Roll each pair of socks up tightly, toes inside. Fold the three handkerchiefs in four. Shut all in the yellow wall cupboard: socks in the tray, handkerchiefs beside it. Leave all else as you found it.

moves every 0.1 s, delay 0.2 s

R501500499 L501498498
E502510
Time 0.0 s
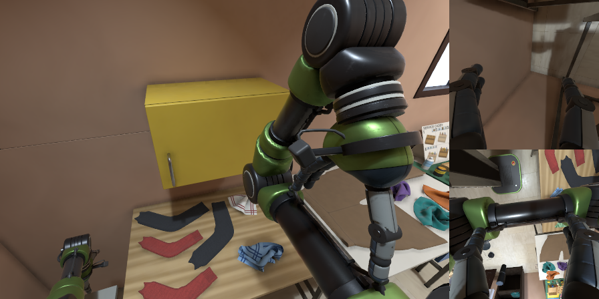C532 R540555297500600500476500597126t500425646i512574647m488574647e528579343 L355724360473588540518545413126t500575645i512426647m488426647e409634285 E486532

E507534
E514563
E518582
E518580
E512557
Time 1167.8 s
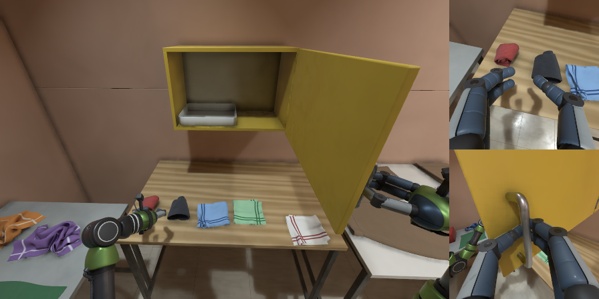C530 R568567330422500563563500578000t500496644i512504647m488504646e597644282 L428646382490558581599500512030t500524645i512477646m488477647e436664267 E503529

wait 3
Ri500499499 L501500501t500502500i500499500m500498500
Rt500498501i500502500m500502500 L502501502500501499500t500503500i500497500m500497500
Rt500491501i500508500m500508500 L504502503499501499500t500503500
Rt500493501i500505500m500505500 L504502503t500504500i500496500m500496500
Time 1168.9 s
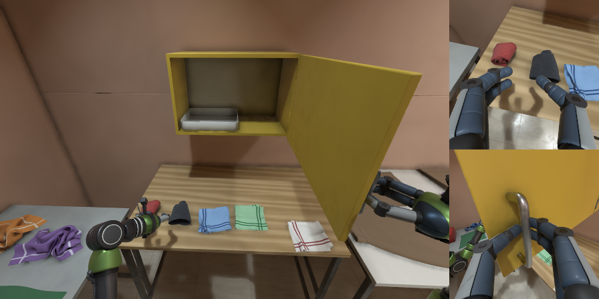C529 R569567329423500563563500577009t500486645i512512646m488512646e597645281 L431647384492559581600500510039t500529645i512473646m488472647e436664269 E503529

R501499499t500494500i500507500m500506500 L505503504498501500500
Rm500504500 L505503504t500504500i500496500m500496500
Rt500495500i500505500m500505500 L505503504498501500500
R501499498 L506504504t500504500i500496500m500496500
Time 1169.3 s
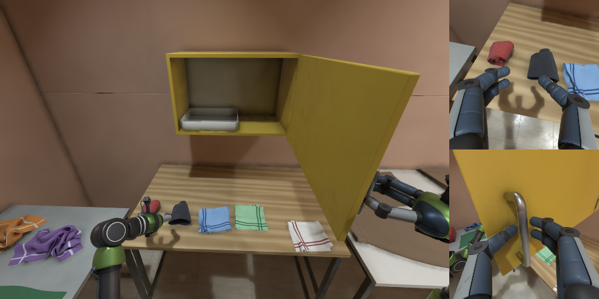C529 R569567330423500563563500577021t500480645i512518646m488518646e597645281 L433649386493560580600500509047t500533645i512469646m488469647e436664270 E503529

R502499498 L506504505498501500500
R503499496 L506504505t500504500i500496500m500496500
R508500492 L505503505498501500500i500496500m500496500
R512500487 L506504504t500504500i500496500m500496500
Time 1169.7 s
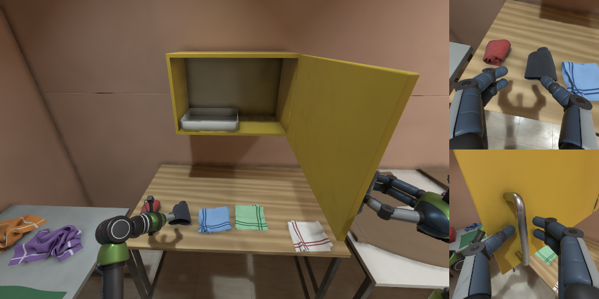C529 R570567330423500563563500577029t500476645i512522646m488522646e597645281 L435650387494562578600500508055t500537645i512465646m488465647e436663272 E503529

R516500485 L506503504498501499500i500496500m500496500
R517499485 L506503505498501499500t500504500i500496500m500496500
R517499486 L506503505t500504500i500496500m500496500
R516500488500501500500 L506504505498501500500t500504500i500496500m500496500
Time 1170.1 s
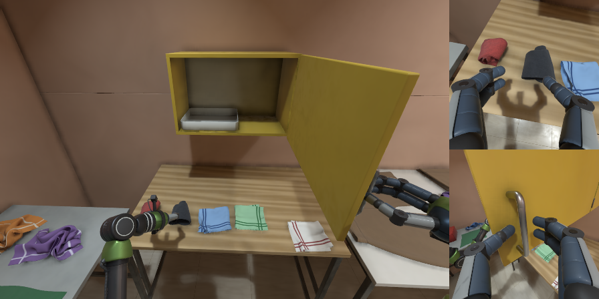C529 R574567326423500563563500577029t500476645i512522646m488522646e599645279 L437652389495564577600500507063t500540645i512461646m488461647e437663273 E503529

R516508498497507500500 L506504505498501500500t500504500i500496500m500496500
R517517510494513501500 L506504505498501500500t500504500i500496500m500496500
R517525519492518502500 L506504505498501500500t500504500i500496500m500496500
R517529523491520502500 L506504505t500504500i500496500m500496500
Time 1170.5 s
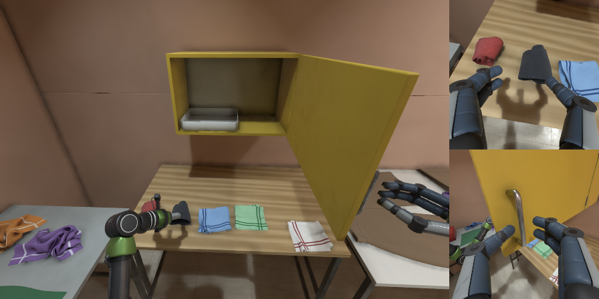C529 R580569324425500566566501575029t500476645i512522646m488522646e602645276 L439653391496565576600500506072t500545645i512456646m488456647e437662275 E503529

R517532524490520503500 L505503505499501500500t500503500i500496500m500496500
R517535524488520503500 L505503504499501499500t500504500i500496500m500496500
R516540524487519504500 L505503504498501499500i500496500
R513544524486518504500 L505504504498501500500t500504500i500496500m500496500
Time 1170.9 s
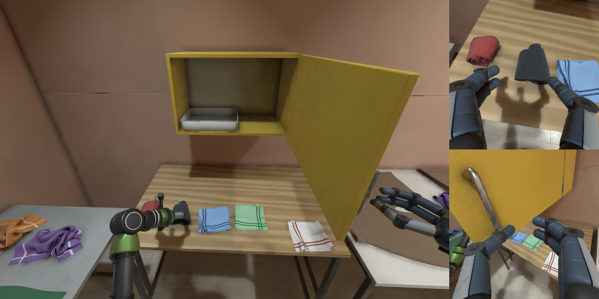C529 R586579332441506581581511558029t500476645i512522646m488522646e598650271 L441655393496567574600500505081t500549645i512452647m488452647e437661277 E503529

R508548523486516504500 L505503504498501500500t500503500
R504550522486514504500 L505503504t500504500i500496500m500496500
R499552521485513503500 L505503504499501500500
R495552519485512503500 L505503504499501500500t500504500i500496500m500496500
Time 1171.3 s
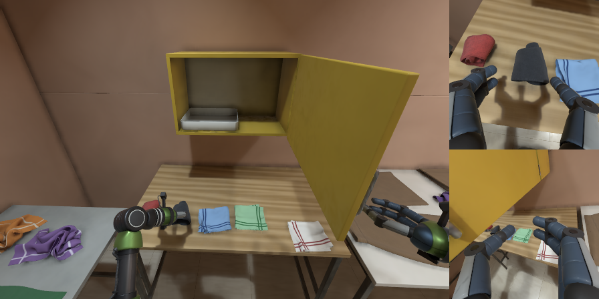C529 R591594341457517589589522539029t500476645i512522646m488522646e590656266 L443656395497568573600500504089t500553645i512448647m488448647e438661279 E503529

R492553517485511502500 L505503504498501500500
R491553514485510501500 L504503504t500503500i500497500m500496500
R490554512485510500500 L504503503t500502500
R490554511484510499500 L503502503499501500500
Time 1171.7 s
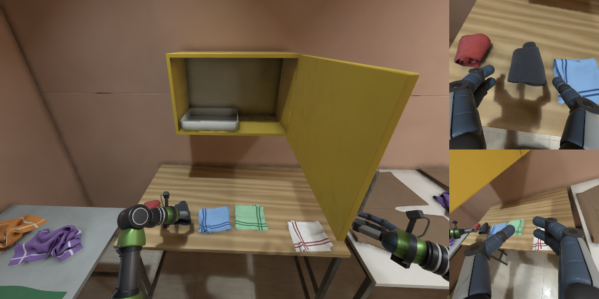C529 R590612347469531590593531522029t500476645i512522646m488522646e581661261 L445657396498570572600500503096t500557646i512444647m488444647e438660280 E503529

R488555509484509498500
R488555507484508498500 L501500501
R486555505484507497500
R484554504484506497500
